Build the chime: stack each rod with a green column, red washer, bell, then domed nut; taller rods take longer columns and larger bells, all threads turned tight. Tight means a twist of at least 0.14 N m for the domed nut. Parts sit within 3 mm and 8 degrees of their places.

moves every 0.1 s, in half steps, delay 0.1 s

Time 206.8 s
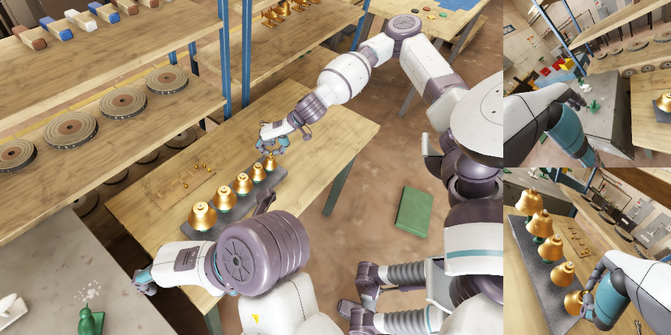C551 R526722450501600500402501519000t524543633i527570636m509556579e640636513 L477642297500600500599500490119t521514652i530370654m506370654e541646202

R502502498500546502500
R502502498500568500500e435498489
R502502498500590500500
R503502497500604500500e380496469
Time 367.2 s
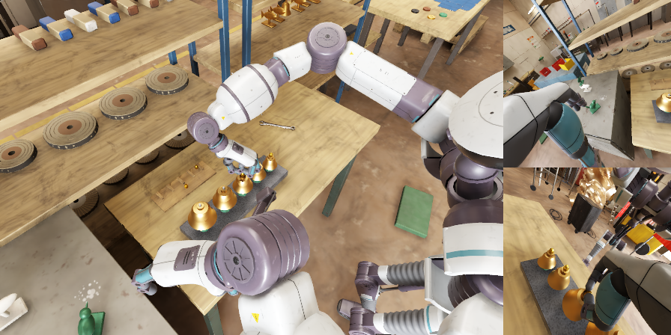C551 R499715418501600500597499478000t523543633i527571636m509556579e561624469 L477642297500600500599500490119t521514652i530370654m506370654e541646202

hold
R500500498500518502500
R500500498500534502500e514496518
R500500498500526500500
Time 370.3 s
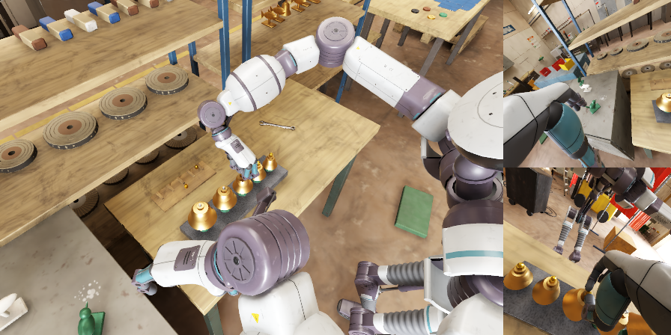C551 R499715418500600500570500428000t521543633i528570636m509556579e569624478 L478642297500600500599500490119t521514652i530370654m506370654e541647202

hold
hold
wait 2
R500500500500500500500
hold
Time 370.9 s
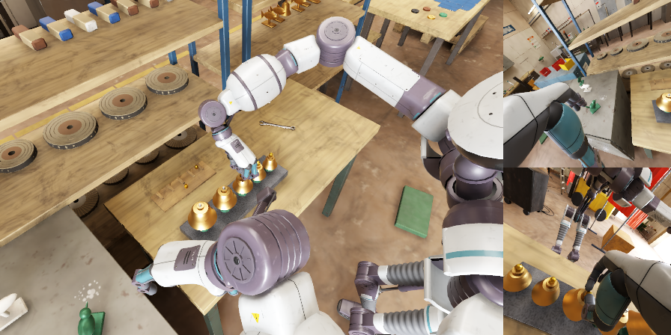C551 R499715418500600500569500428000t521543633i528570636m509556579e570624478 L478642297500600500599500490119t521514652i530370654m506370654e541647202

Rt510521489
hold
R500500500500500500500
hold
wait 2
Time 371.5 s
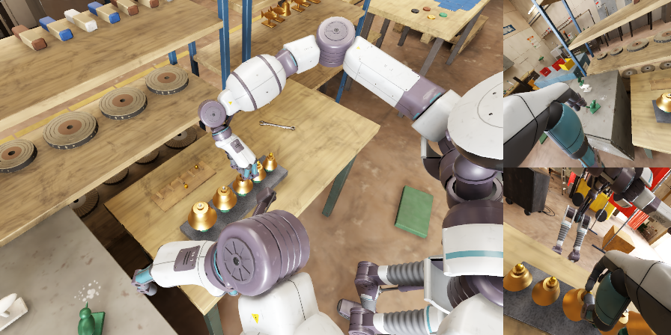C551 R499715418500600500570500428001t523542633i528570637m509556579e570624478 L477642297500600500599500490119t521514652i530370654m506370654e541647202

R498500498t506515493i502485490
R498500498500504500500t502504498i501495497
Rt500499500i500501500
hold
R498490498t500499500i500502500
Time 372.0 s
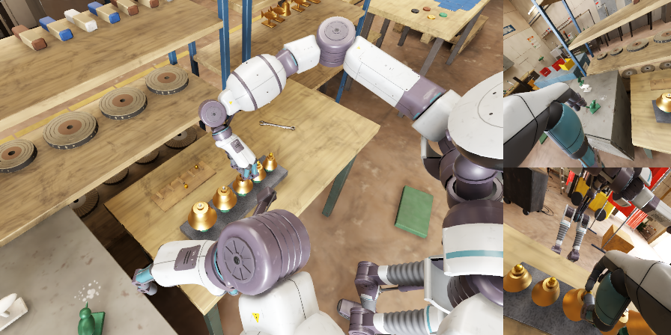C551 R499715418500600500569500427001t523542633i528571636m509556579e570624478 L478642297500600500599500490119t521514652i530370654m506370654e541647202

R498478500500502500500t500498500
R495456503500504500500t500496500i499504500m500499502
R488442506500510500500t501494500i499508499m500499507
R474446506500518502500t501493500i498509499m500500507
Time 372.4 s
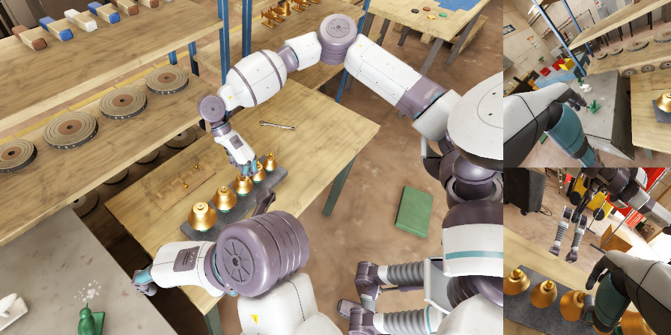C551 R498708418500600500567500426005t523539633i527574636m509556580e571622479 L477642297500600500599500490119t521514652i530370654m506370654e541647202

R461470508500528500500t501496500i499506499m500500507
R444506510498540500500t501499500m500500507
R428536512498550500500m500499506e489520493
R419558515500556500500t500501500
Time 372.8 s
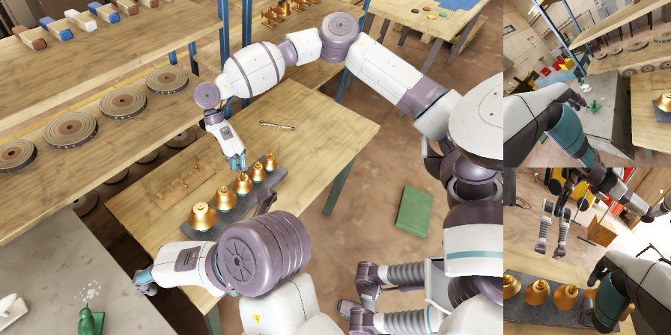C551 R488704420500600499547499412013t524535633i526581635m509555590e571621478 L478642297500600500599500490119t521514652i530370654m506370654e541646202

R416566516500560502500
R416570516500560502500m500500501
R416570516502560502500
R417572514501560504500
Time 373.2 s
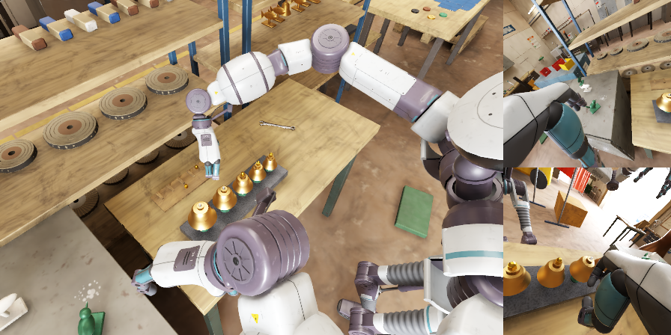C551 R471718424501600499507499400013t524535633i526581635m509555592e566628476 L477642297500600500599500490119t521514652i530370654m506370654e541647202

R417572514501562504500
R417572514501560504500
R421568515501556504500
R432558511501550504500
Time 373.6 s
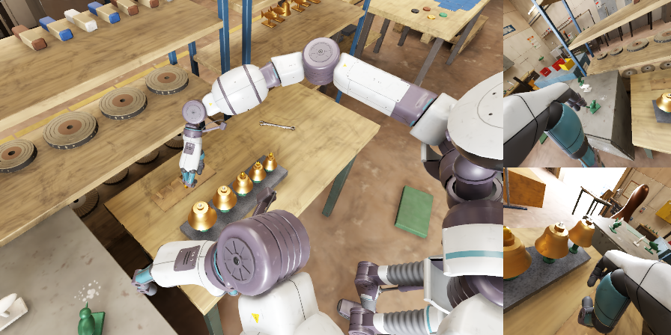C551 R453732427501600500464500407013t524535633i526581635m509555593e561637471 L477642297500600500599500490119t521514652i530370654m506370654e541647202

R446546510501540504500
R466530507501526504500
R481520504502514502500
R491508504502508502500
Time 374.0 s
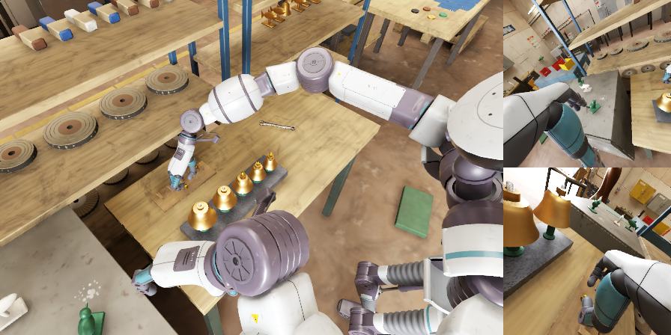C551 R443741429500600500442500419013t524535633i526581635m509555593e557642467 L477642297500600500599500490119t521514652i530370654m506370654e541647202

R496504501
hold
R500502500
hold
hold
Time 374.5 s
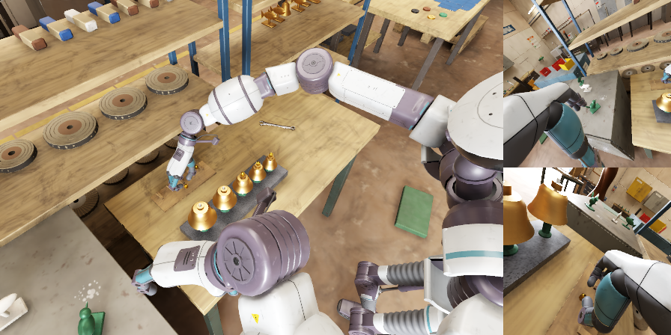C551 R443742430499600500440500420013t524535633i526581635m509555593e557643466 L477642297500600500599500490119t521514652i530370654m506370654e541647202

hold
R500512500
R498522502
R498528502
R498524500
